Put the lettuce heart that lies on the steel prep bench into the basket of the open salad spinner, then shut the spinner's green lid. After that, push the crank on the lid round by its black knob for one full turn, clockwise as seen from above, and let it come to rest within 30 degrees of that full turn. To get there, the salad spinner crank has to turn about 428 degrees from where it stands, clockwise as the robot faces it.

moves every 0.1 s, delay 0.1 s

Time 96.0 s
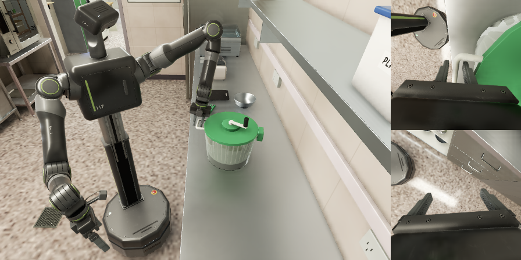C537 R420702356531595494553478418110e362681411 L504702519485599496597514481031e522582552

L503479499501501499500
L504477499502502498470
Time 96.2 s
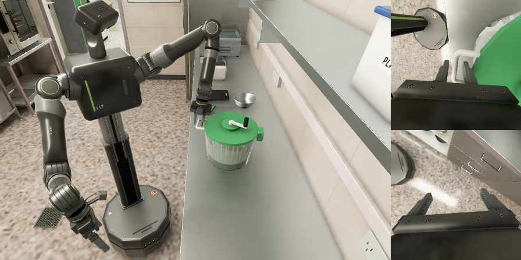C537 R420702356531595494553478418110e362681411 L505697518486599497597514481031e521584561

L506476498503504497500e496525535
L508476496503507496500e498530527
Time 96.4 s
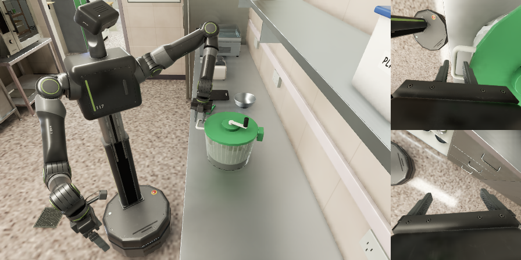C537 R420702356531595494553478418110e362681411 L506693517487599499597512479031e520589571

L512476495503510494500e500525517
L515476496503511492500e501510505
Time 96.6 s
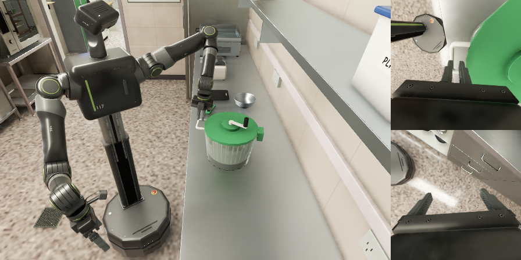C537 R420702356531595494553478418110e362681411 L509688516491600501596509473006e519596578

L519475497503512491500e501501500
L523474498503514490500e501498499
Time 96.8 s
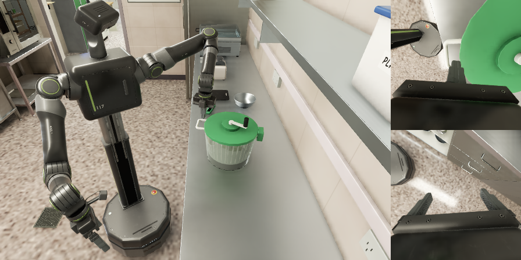C537 R420702356531595494553478418110e362681411 L513683514497600504594504465000e519598579

L528475499503514490500e502512501
L531478499504514489500e506533506
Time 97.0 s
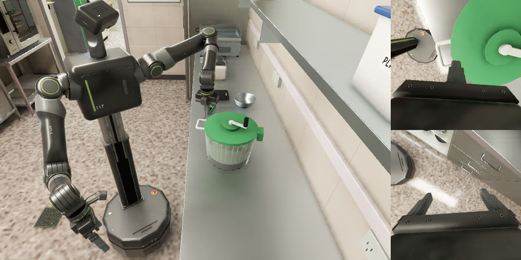C537 R420702356531595494553478418110e362681411 L517679513503600506591499458000e520598579

L534482500504515489500e507541503
L538486500504515489500e506535500
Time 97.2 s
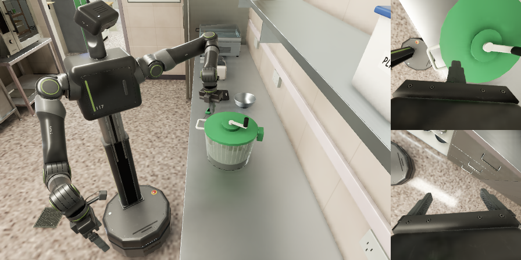C537 R420702356531595494553478418110e362681411 L526673512515599508583492445000e520604580

L541490500504515488500
L542493500504515488500
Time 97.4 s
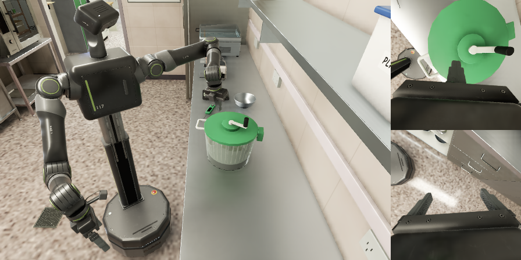C537 R420702356531595494553478418110e362680411 L533671511521597509578489438000e522610580

L543495500505514488500
L544497501505514488500
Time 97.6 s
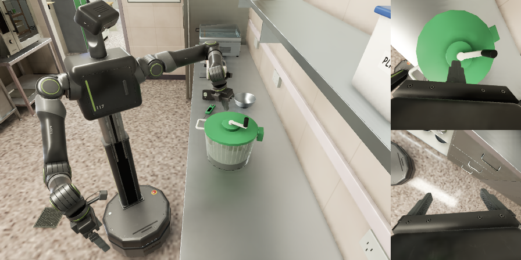C537 R420702356531595494553478418110e362681411 L545669511533594509567483427000e522615579

L546499501505514488500
L545499501505514488500
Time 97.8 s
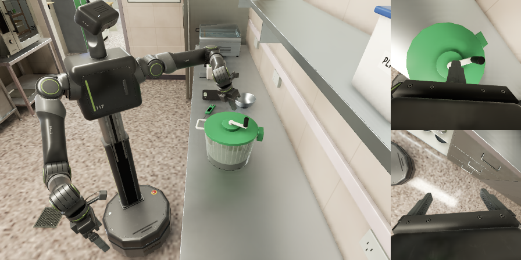C537 R420702356531595494553478418110e362681411 L555668510542590509557481420000e523621579

L540500500505512488500
L533500500505510490500
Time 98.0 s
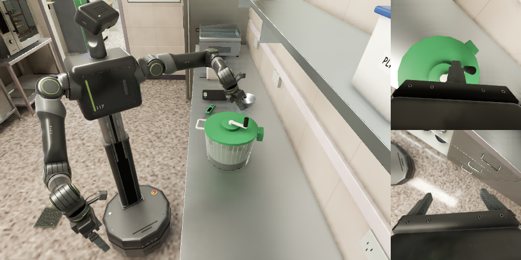C537 R420702356531595494553478418110e362681411 L566668510550586507547480414000e523625578

L524500499504507493500
L515499500502505495500
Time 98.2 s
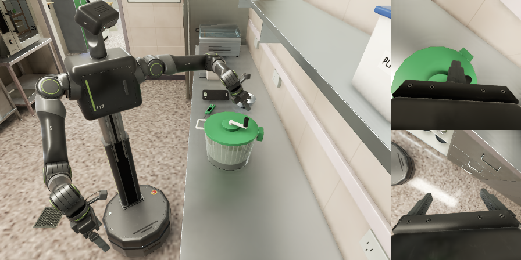C537 R420702356531595494553478418110e362681411 L571669510555583507541481411000e523630577

L506499501501503496500
hold
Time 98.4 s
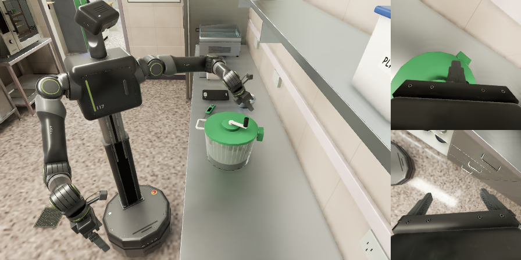C537 R420702356531595494553478418110e362681411 L576669509559581506536481409000e523632576

hold
hold
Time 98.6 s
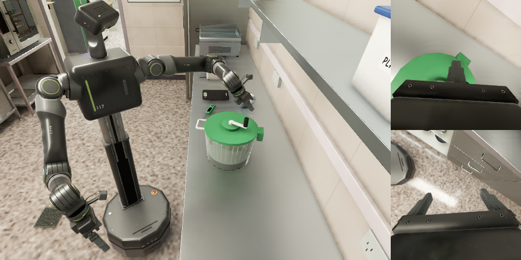C537 R420702356531595494553478418110e362681411 L576669509560580506536481409000e523633576

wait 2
L499498501
L499498501
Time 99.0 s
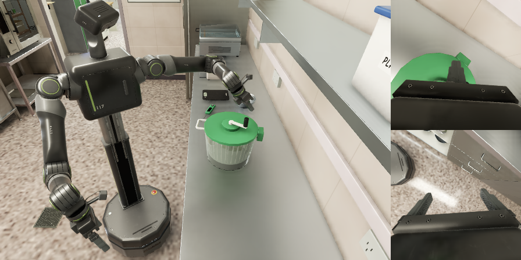C537 R420702356531595494553478418110e362681411 L576669509560580506536481409000e523633576

hold
hold
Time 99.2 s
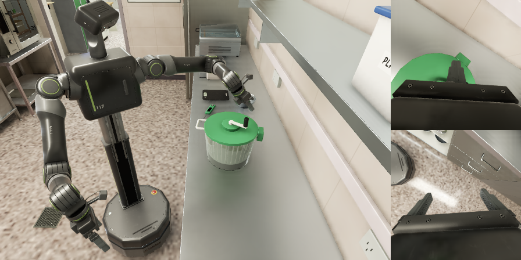C537 R420702356531595494553478418110e362681411 L576669509560580506536481409000e523633576

L499505500
L500513498
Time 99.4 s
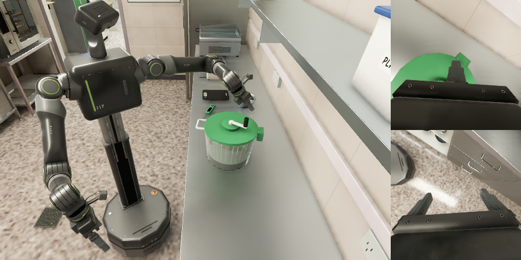C537 R420702356531595494553478418110e362681411 L576669509560580506536481409000e523633576

L501519496499500500500
L501521494499501500500
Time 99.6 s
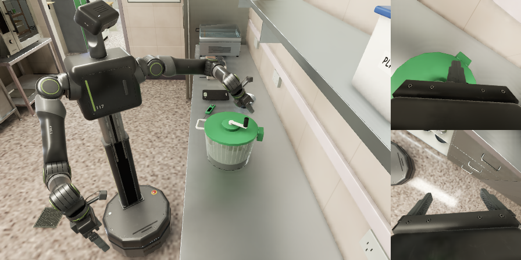C537 R420702356531595494553478418110e362681411 L576672509560580506536481409000e523637575

L498519491499501500500
L495515488498501499500
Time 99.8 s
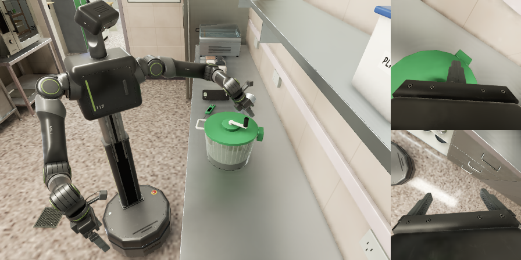C537 R420702356531595494553478418110e362681411 L577678507559580505535480409000e522644574

L494508484497502499500
L493501480497502500500
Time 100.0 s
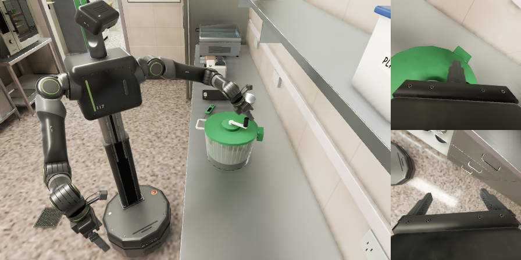C537 R420702356531595494553478418110e362681411 L576681504560580504535479409000e521650571

L489499477497502500500
L484499474496503500500
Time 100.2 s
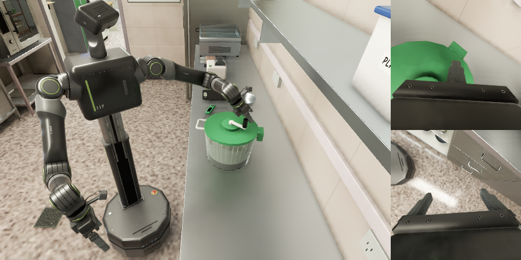C537 R420702356531595494553478418110e362681411 L575681499560580500533476409000e521654568

L476499474494504501500
L468499476493504501500
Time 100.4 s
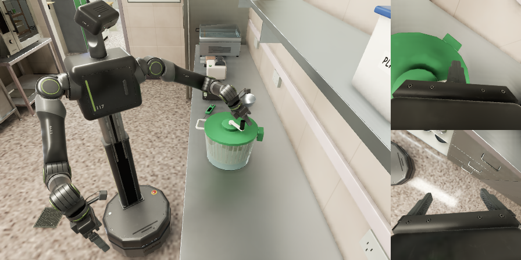C537 R420702356531595494553478418110e362681411 L571681492559580496531473409000e520659563

L462499482493504502500
L458499489494504504500
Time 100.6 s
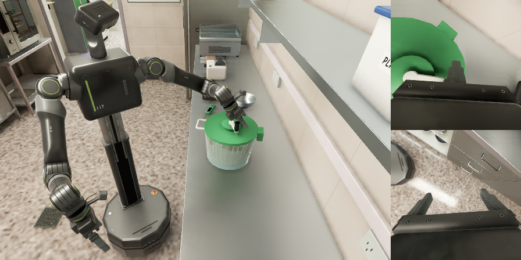C537 R420702356531595494553478418110e362681411 L563681487558581490528468410000e519663561

L456499499496502507500
L456500508498501509500
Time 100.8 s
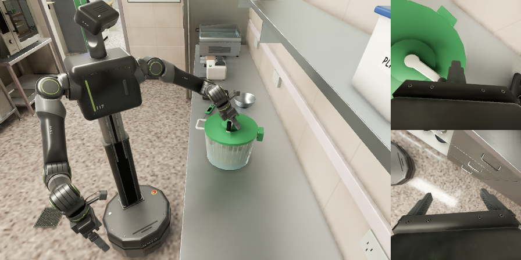C537 R420702356531595494553478418110e362681411 L554681486555582485527465410000e518664561

L460500518500500510500
L464500527503499511500
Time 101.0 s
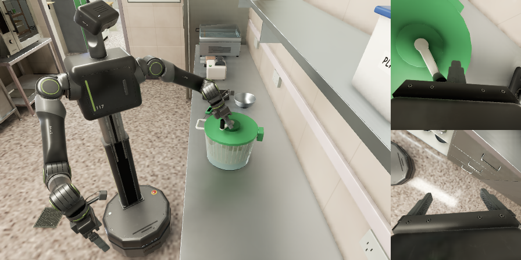C537 R420702356531595494553478418110e362681411 L545682488549586484529466410000e517663564

L468499534506497511500
L472499538509496509500
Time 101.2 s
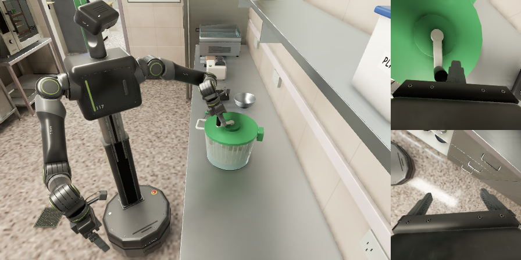C537 R420702356531595494553478418110e362681411 L538682494542590487532472410000e519656570

L477499541511495507500
L484499542512493505500
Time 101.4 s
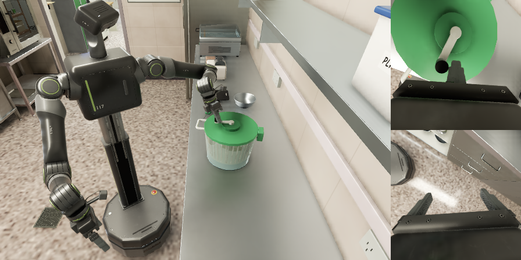C537 R420702356531595494553478418110e362681411 L532682503537593495537480409000e520647576

L498498542514493502500
L512498541515493499500
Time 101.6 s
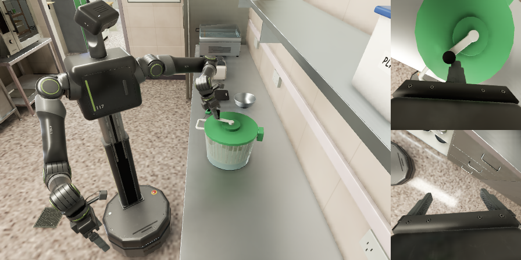C537 R420702356531595494553478418110e362681411 L530682512534594506542490410000e520636581

L524498537514494495500
L532498531511496492500
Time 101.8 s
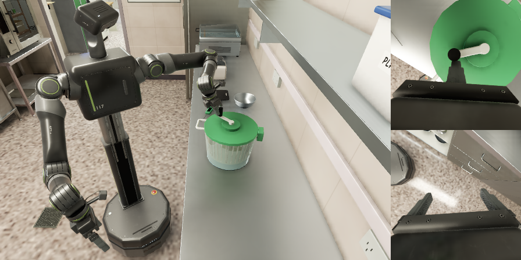C537 R420702356531595494553478418110e362681411 L534682520535592518546499411000e520628583

L538497523508498489500
L541496515505500488500
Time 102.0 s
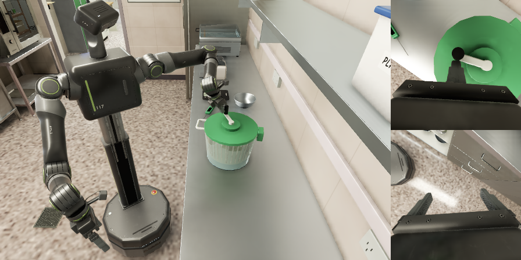C537 R420702356531595494553478418110e362681411 L542682526541588526549503413000e520623584

L542497506501502489500
L541498498498504491500
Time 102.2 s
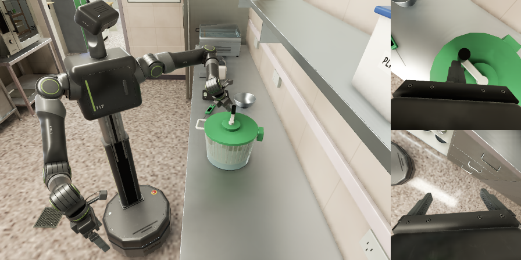C537 R420702356531595494553478418110e362681411 L552681528548583528549501413000e519623585

L539498488495505493500
L537498480492506495500
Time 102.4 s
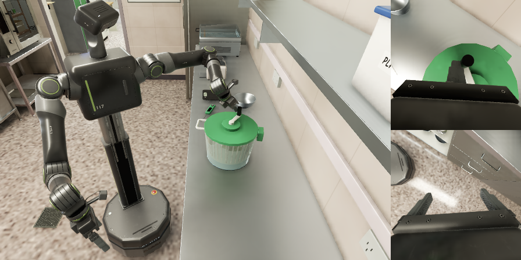C537 R420702356531595494553478418110e362681411 L561681527554581525546496411000e519625585

L532499472491506497500
L525499466491506497500
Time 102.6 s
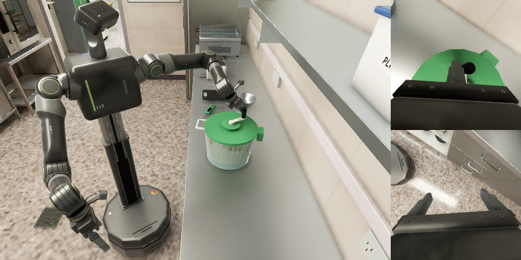C537 R420702356531595494553478418110e362681411 L569681522557580517542490410000e519630584

L516499460492505498500
L507499457493505499500
